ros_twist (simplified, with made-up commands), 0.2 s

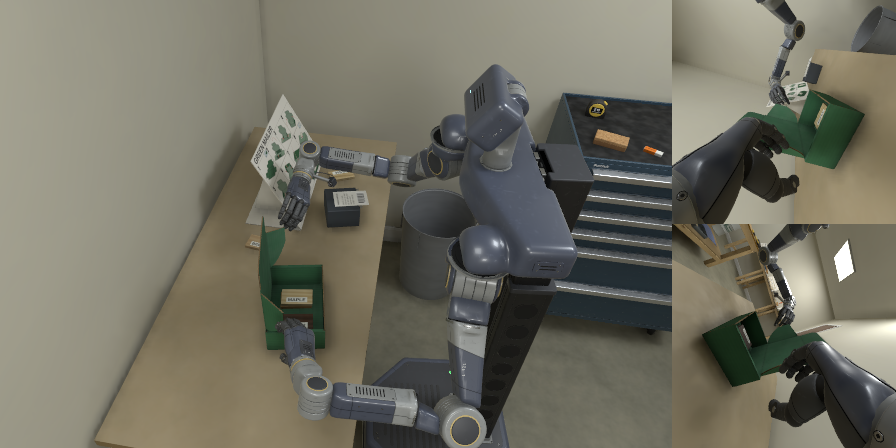R 523 -212 153, 47 53 -71, -32 85 43, 42, tips 15 18 124, 21 75 126, 4 75 126, -13 76 121, -27 78 109. L 478 211 144, 55 -44 -70, 18 89 -42, 41, tips 15 -19 124, 21 -75 125, 4 -75 126, -13 -76 122, -28 -78 109. Base. Camera 349 968 1241, 2 -74 -68, -100 -5 2

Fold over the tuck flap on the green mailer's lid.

right_twist: {linear: {x: -0.008, y: -0.005, z: 0.176}, angular: {x: -0.08, y: 0.54, z: -0.87}}
right_gripper: {position: 0.068}
right_thumb: {thumb_x: -0.001, thumb_y: -0.085, thumb_z: 0.005}
right_index: {index_x: -0.003, index_y: 0.082, index_z: 0.002}
right_middle: {middle_x: 0.003, middle_y: 0.083, middle_z: 0.000}
right_ring: {ring_x: 0.000, ring_y: 0.079, ring_z: 0.000}
right_little: {little_x: 0.001, little_y: 0.064, little_z: -0.006}
left_twist: {linear: {x: -0.084, y: -0.084, z: -0.040}, angular: {x: 0.64, y: 0.25, z: 0.35}}
left_gripper: {position: 0.041}
left_thumb: {thumb_x: 0.000, thumb_y: 0.000, thumb_z: 0.000}
left_index: {index_x: 0.000, index_y: 0.000, index_z: 0.000}
left_middle: {middle_x: 0.000, middle_y: 0.000, middle_z: 0.000}
left_ring: {ring_x: 0.000, ring_y: 0.000, ring_z: 0.000}
left_little: {little_x: 0.000, little_y: 0.000, little_z: 0.000}
cmd_vel: {linear: {x: 0.000, y: 0.000}, angular: {z: 0.00}}
